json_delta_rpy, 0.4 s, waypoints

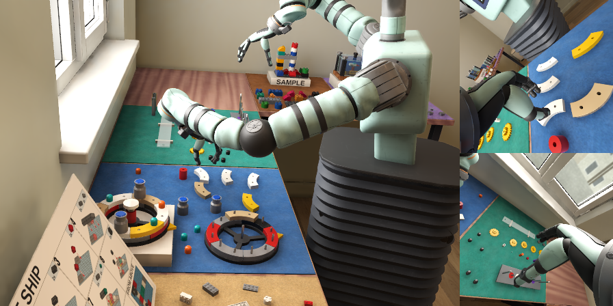R 447 -108 1056, 0 0 -100, 100 0 0, 81, tips 13 -10 103, 18 89 104, 3 90 105. L 504 179 816, -1 0 -100, 77 64 -1, 35, tips 12 -16 104, 18 -63 105, 4 -64 105. Base. Camera 162 1348 1428, 21 -88 -43, -96 -26 8

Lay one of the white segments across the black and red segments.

{"right": {"position": {"x": -0.2, "y": -0.1, "z": 0.1}, "rotation": {"roll": 0.1, "pitch": 0.0, "yaw": 0.0}}, "left": {"position": {"x": 9.4, "y": -11.5, "z": -24.5}, "rotation": {"roll": 0.1, "pitch": -0.6, "yaw": -3.8}, "thumb": {"thumb_x": 0.1, "thumb_y": 0.2, "thumb_z": 0.0}, "index": {"index_x": 0.0, "index_y": -0.1, "index_z": 0.0}, "middle": {"middle_x": 0.0, "middle_y": -0.1, "middle_z": 0.0}}}
